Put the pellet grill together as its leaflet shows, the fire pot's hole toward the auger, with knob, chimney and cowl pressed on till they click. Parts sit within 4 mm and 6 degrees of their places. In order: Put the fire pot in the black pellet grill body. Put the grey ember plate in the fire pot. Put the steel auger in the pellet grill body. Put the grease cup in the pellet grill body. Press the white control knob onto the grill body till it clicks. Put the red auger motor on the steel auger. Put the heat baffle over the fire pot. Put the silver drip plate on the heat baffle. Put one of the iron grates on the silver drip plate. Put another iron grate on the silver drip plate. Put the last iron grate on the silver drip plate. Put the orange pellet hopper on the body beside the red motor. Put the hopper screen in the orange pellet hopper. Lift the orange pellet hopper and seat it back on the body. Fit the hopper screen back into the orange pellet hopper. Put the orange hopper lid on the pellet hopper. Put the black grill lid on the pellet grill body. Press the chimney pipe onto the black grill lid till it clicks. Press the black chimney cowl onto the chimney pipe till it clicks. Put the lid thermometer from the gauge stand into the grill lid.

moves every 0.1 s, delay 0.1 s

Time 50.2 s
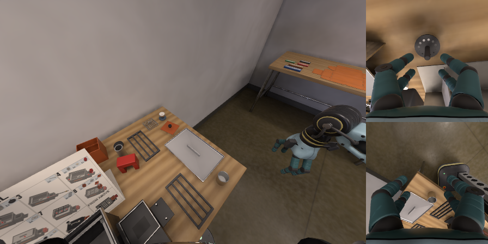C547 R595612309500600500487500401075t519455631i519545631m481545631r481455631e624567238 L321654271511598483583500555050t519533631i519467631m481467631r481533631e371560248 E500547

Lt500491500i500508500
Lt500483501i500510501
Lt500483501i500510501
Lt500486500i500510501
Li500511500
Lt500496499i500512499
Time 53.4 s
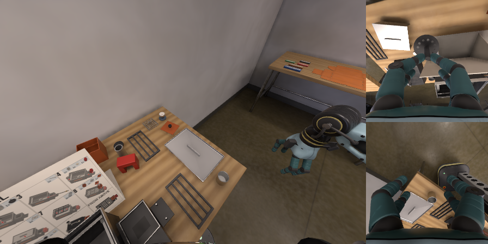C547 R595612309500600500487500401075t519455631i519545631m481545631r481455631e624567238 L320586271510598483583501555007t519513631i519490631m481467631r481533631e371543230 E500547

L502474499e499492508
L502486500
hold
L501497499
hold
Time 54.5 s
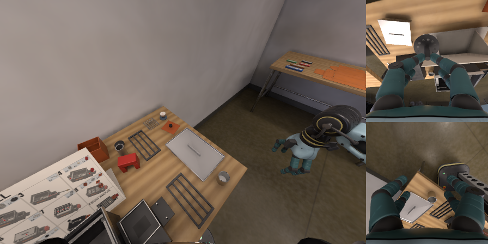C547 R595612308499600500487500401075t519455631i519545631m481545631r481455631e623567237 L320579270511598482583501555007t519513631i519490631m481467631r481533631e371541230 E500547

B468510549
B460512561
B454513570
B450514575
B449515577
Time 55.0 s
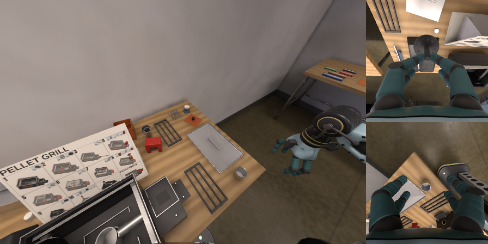C547 R595612308500600500487500401075t519455631i519545631m481545631r481455631e624567238 L320580271511598483583500555007t519513631i519490631m481467631r481533631e372541231 E500547

B450514576
B453513572
B458512565
B465511554
B473509541
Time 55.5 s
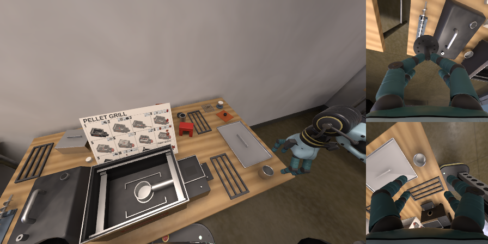C547 R596612309500600500487500401075t519455631i519545631m481545631r481455631e625567238 L321580271511598483583500555007t519513631i519490631m481467631r481533631e373541237 E500547

B482506527
hold
hold
hold
hold
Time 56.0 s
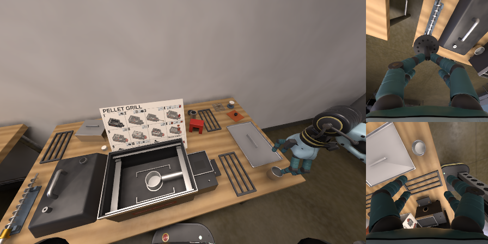C547 R595612309500600500487500401075t519455631i519545631m481545631r481455631e624567238 L321580271511598483583500555007t519513632i519490631m481467631r481533631e371541231 E500547

hold
hold
hold
hold
hold
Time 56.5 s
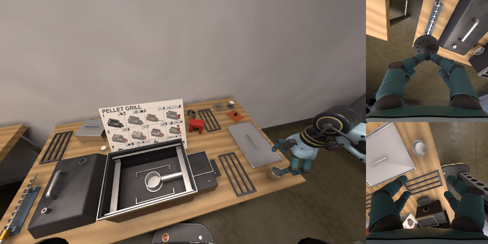C547 R595612309500600500487500401075t519455631i519545631m481545631r481455631e624567239 L320580271511598483583500555007t519513632i519490631m481467631r481533631e371541232 E500547

L504499500
L508500500500502500500
L520502503501504500500e505487484
L535504506501507500500e510476475
L555508511501510500500e514469469
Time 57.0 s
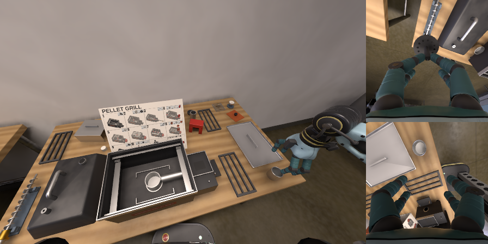C547 R595612309500600500487500401075t519455631i519545631m481545631r481455631e624567238 L325580272510598482585501552007t519513632i519490631m481467631r481533631e373538228 E500547

L572511514501514499500e516472467
L584514516501516498500
L590515517501517497500
L592515517501517496500
L593516518501517496500
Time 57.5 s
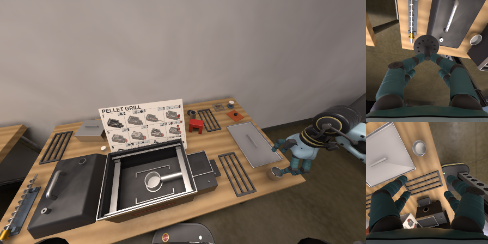C547 R595612309500600500487500401075t519455631i519545631m481545631r481455631e624567239 L353586278506598481594500534007t519513632i519490631m481467631r481533631e377530217 E500547

L593516518501517497500
L592516518502518497500
L592515518502518497500
L592515518501518497500e486517529
L592515518501518497500e482525541
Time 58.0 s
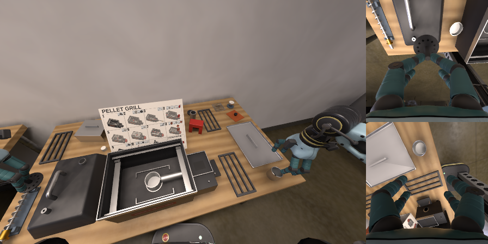C547 R595612309500600500487500401075t519455631i519545631m481545631r481455631e623567239 L388592285504598481599498512007t519513632i519490631m481467631r481533631e376532220 E500547

L592516519501518497500e480536555
L591516519501518497500
L592516519501518497500
L592515519501518497500e501572595
L592515519501518497500e518574601
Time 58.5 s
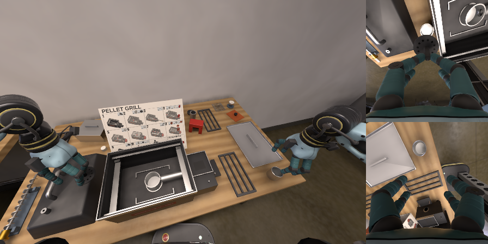C547 R595612309500600500487500401075t519455631i519545631m481545631r481455631e624567238 L422598292502598480599496488007t519513632i519490631m481467631r481533631e370550247 E500547

L591515519501517497500e536563601
L590517518501517497500e546543594
L581525516501516498500e546529577
L568535513501514498500e544522558
L548550508502510499500e533523534
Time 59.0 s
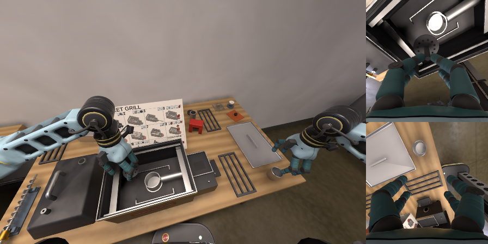C547 R595612309500600500487500401075t519455631i519545631m481545631r481455631e623567238 L451605298500598479595493469007t519513632i519490631m481467631r481533631e381567275 E500547

L531562505
L516565502502503499500
L506560500
L501545499
L499529499
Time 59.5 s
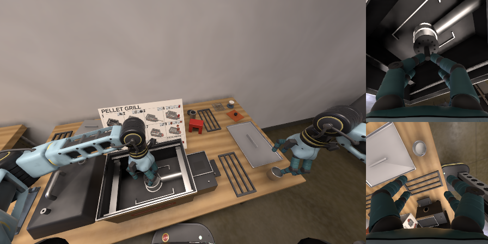C547 R595612309500600500487500401075t519455631i519545631m481545631r481455631e623567238 L462628300499598480592493462007t519513632i519490631m481467631r481533631e391577283 E500547

L499515499501500499500
hold
hold
hold
hold
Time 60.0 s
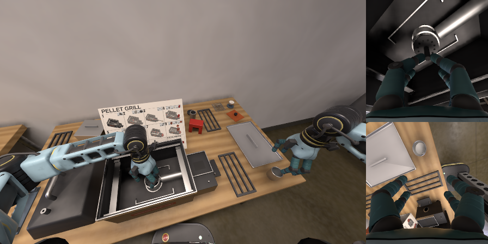C547 R595612309500600500487500401075t519455631i519545631m481545631r481455631e623567238 L462632300500598480592493462007t519513632i519490631m481467631r481533631e391578282 E500547

hold
hold
L499500499
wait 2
L498500499500500499500
L497501499500500498500
L497503498500500497500
L498504498
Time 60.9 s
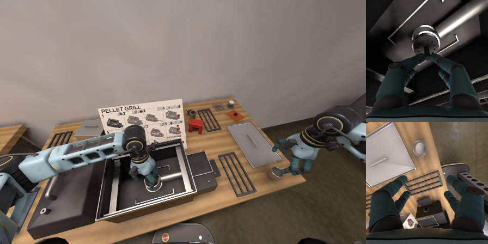C547 R595612309500600500487500401075t519455631i519545631m481545631r481455631e623567238 L461632300501598480592492462007t519513632i519490631m481467631r481533631e390578282 E500547

L499506498
L499507499
L499507499
L499507499
L499507499
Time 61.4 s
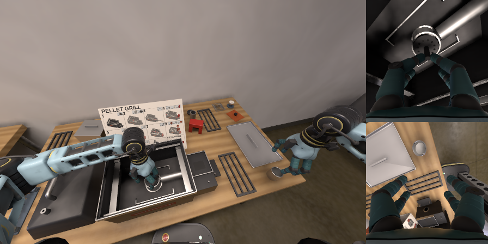C547 R595612309500600500487500401075t519455631i519545631m481545631r481455631e623567238 L461635300502598480592490462007t519513632i519490631m481467631r481533631e389578280 E500547

L500508499
L500508499
L500507499
L499507499
L499507499
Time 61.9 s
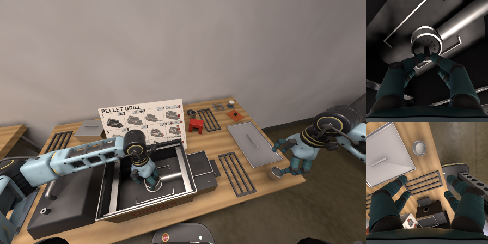C547 R595612309500600500487500401075t519455631i519545631m481545631r481455631e623567238 L461638300502598480592490462007t519513632i519490631m481467631r481533631e390580280 E500547

L499507499
L499507499
L500507499
L500508499
L500508499
